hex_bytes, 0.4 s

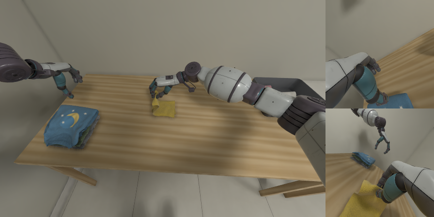R -41 501 542, -44 90 2, -90 -44 2, 4, tips 21 47 152, 27 71 155, 5 70 156. L -430 380 472, 0 99 14, 2 14 -99, 80, tips 21 -8 153, 30 -108 154, 6 -108 154. Base. Head 0 49. Camera 1396, 0 75 66, 100 0 0

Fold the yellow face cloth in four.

8007118227207FF7FFFFF80080080080080080080080080080080080080080080054F800800800800800800800800800800800800800800
